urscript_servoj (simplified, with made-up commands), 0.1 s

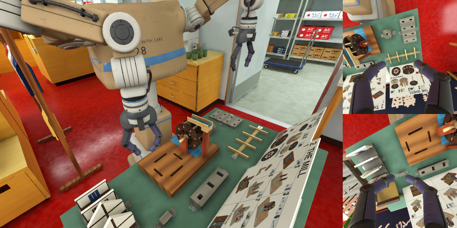R joints 110 23 -117 96 -68 16 87, 411 -214 245, -1 1 -100, 26 96 1, 24, tips 0 -20 146, 0 20 147. L joints 140 44 -125 124 -73 30 73, 321 308 362, 0 0 -100, 0 100 0, 66, tips 0 42 146, 0 -41 146. Torso joints 618. Base. Camera 756 -334 597, -71 45 -55, 56 83 -4
right: servoj([1.9137, 0.4031, -2.0488, 1.6717, -1.1917, 0.2877, 1.5134])
right: rq_move(207)
right: set_thumb([0.000, -0.020, 0.146])
right: set_index([0.000, 0.020, 0.147])
left: servoj([2.4496, 0.7654, -2.1747, 2.1633, -1.2816, 0.5233, 1.2814])
left: rq_move(122)
left: set_thumb([0.000, 0.042, 0.146])
left: set_index([0.000, -0.041, 0.146])
set_torso([0.618])
set_base([0.000, 0.000, 0.0000])

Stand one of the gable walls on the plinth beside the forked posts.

right: servoj([1.9133, 0.4009, -2.0494, 1.6686, -1.1922, 0.2893, 1.5120])
right: set_thumb([0.000, -0.020, 0.147])
left: servoj([2.4497, 0.7664, -2.1747, 2.1636, -1.2812, 0.5221, 1.2814])
left: rq_move(121)
set_base([0.000, 0.005, -0.0623])
